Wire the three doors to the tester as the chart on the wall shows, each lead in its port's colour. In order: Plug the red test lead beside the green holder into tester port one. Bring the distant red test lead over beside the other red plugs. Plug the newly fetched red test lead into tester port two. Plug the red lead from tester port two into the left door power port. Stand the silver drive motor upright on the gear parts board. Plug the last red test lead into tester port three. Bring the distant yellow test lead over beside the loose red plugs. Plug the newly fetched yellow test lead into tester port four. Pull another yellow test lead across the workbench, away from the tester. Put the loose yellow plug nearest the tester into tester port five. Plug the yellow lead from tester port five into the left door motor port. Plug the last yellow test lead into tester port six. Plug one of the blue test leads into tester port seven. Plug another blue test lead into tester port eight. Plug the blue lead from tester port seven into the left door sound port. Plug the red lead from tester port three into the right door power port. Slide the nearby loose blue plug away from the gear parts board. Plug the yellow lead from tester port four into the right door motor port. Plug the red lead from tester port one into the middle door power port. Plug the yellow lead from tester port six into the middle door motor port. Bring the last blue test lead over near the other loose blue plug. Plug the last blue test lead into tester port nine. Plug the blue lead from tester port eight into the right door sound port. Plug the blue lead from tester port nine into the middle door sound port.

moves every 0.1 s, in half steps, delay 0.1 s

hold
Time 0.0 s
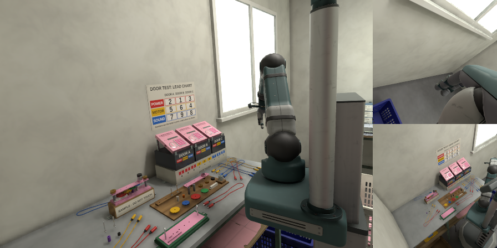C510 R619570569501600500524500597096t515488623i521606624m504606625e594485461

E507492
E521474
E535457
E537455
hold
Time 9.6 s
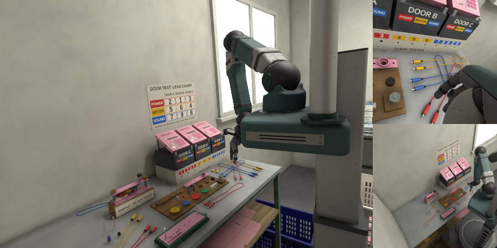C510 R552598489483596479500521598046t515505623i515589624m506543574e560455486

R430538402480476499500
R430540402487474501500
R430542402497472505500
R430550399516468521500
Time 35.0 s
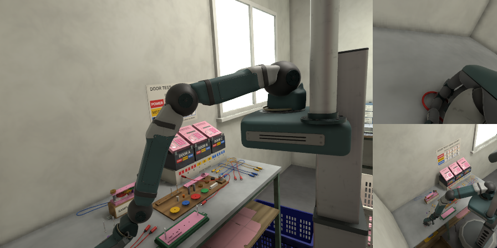C510 R427632370491594466401496517000t519538605i520551607m507544568e500507396

R500506500i500498499m500500497
R500500500
R500494500m500501498
R500488500
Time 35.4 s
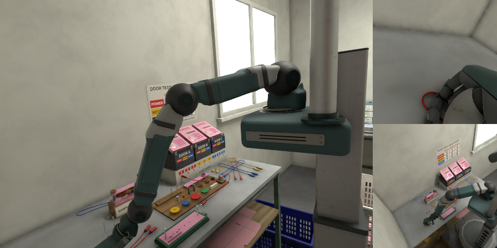C510 R427632370491594466401497517000t518538605i520551607m507544566e500507396

R503480500i500498499
R503468500t500501500m500500501
R500460500m500500502
R500460500
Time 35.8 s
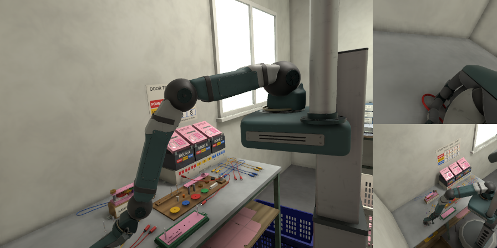C510 R427627370491594466401497517000t518538605i519551607m507544565e500500396

R500470500m500500502
R500484500
R500494500
hold
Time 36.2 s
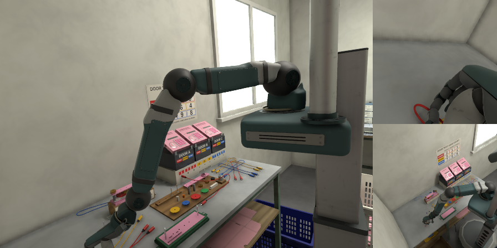C510 R427622370491594466401497517000t518538605i519551607m507544567e500496396

hold
hold
R501496502
R503492503
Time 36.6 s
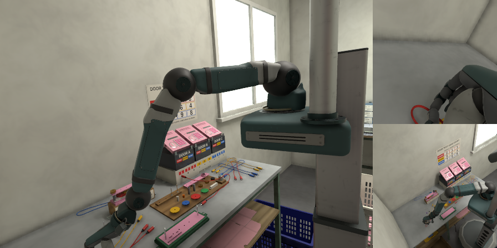C510 R427622370491594466401497517000t518538605i519551607m507544567e500496396

R504484507502500499500
R506474513502500496500
R510462521500502494500
R514454525502504493500
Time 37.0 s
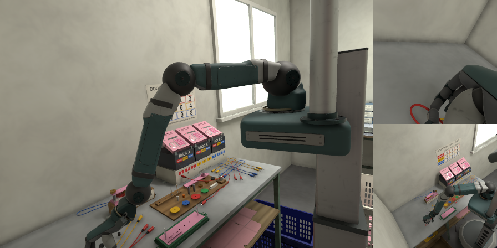C510 R429616373493594467402499518000t518538605i519551607m507544567e500490398

R518442532502506493500
R521432540501506492500
R528420547502508490500
R532412555502508490500
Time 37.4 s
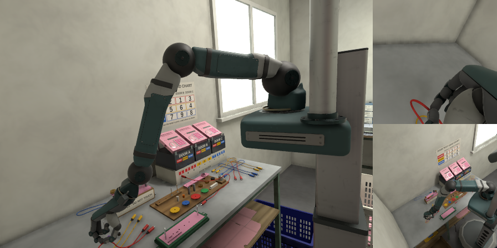C510 R433603381496595468403504522000t518538605i519551607m507544567e503474402

R534406560502510493500t500502500
R534402563502510493500m500500499
R534402560502510493500t500503499i501497499
R533406559500510494500m500500498
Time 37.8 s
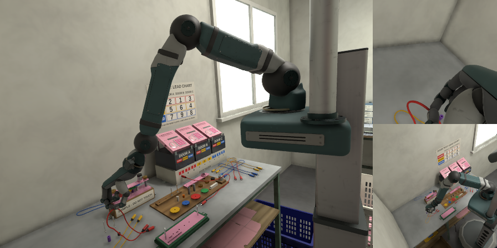C510 R441583393498595469405507529000t518539606i519551608m507544567e511453409

R532414555500510494500
R526418549500510497500
R522418544500508497500i500496498m500500499
R520416538500508497500
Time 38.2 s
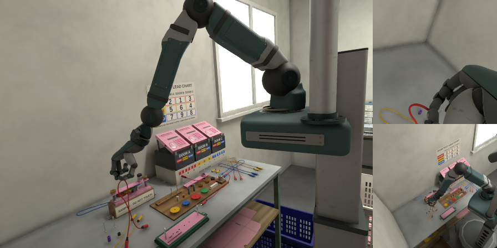C510 R446565404498595470407509536000t518539606i520551608m507544565e523439415

R516414531500506500500t500503499
R511414525500504500500
R507416518
R505420512500502497500t500504498
